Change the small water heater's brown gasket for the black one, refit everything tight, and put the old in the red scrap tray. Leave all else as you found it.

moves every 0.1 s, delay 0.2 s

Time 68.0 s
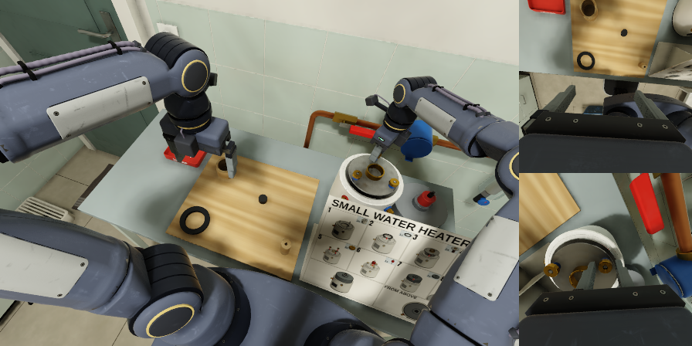C556 R589656373500600500580500560036e597574298 L471612331500600500594500466110e420539273 E520556

R500499499500556500500
R500499499500556500500e492496501
R500499499500557500500
R500500499500556500500
R500499499500557500500
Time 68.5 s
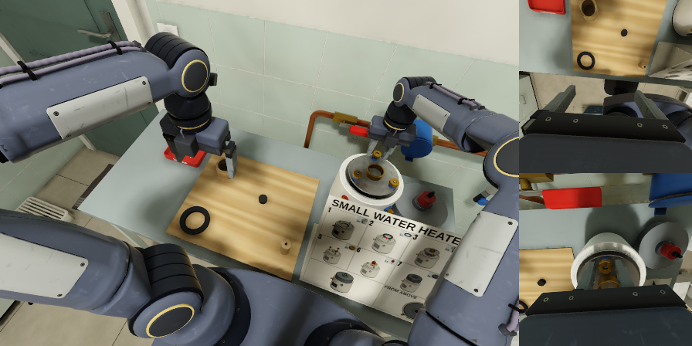C556 R589656373500600500591500458036e591570299 L471612331500600500594500466110e421539273 E520556

R500499498500556500500
R500499499501557500500
R499500499500556500500e491497502
R500499499500556500500
R501499499500554500475
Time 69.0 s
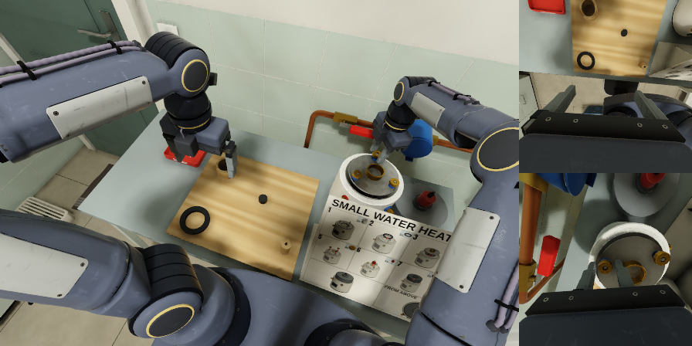C556 R589656373500600500507500400036e585567300 L471611331500600500594500466110e420539273 E520556

R500499499500533500500
R500500499500512500500
hold
hold
hold
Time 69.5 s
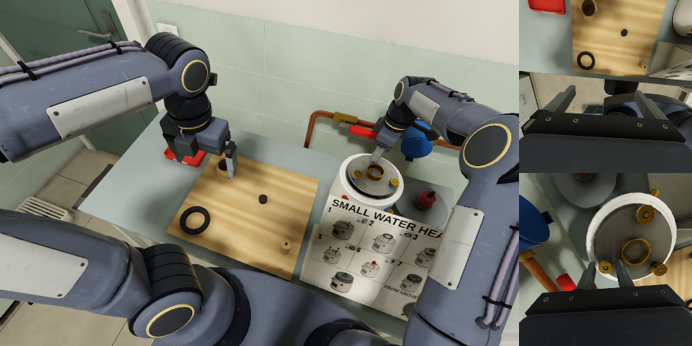C556 R589656373499600500439499421036e581566301 L471612331500600500594500466110e421539273 E520556

R500499499
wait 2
R500499499500475499500
R500499499500450500500
R500499499500441500500
R500499499500442500500
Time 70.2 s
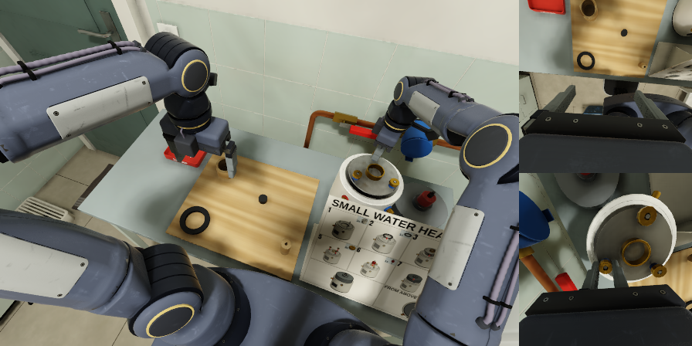C556 R589656373500600499461500408023e583567301 L471612331500600500594500466110e421539273 E520556

R500499499500441500500e515507497
R500499498500442500500
R500499498500443501500
R500499498500442501500
R500499498500441500500
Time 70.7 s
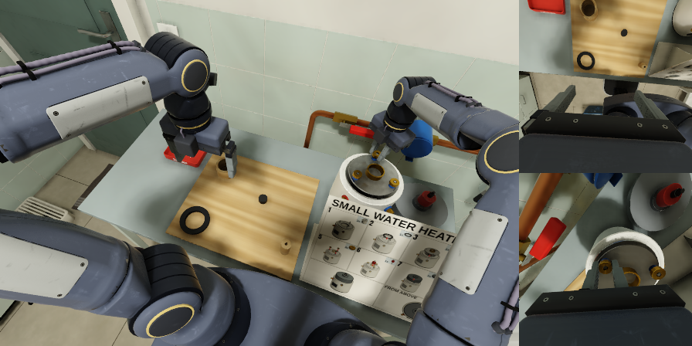C556 R589656373500600500564500423023e590569299 L471611331500600500594500466110e420539273 E520556

R500499498500441500500
R500499498500442500500
R500499498500441500500e512510499
R500499498500441500500
R500499498500442500500
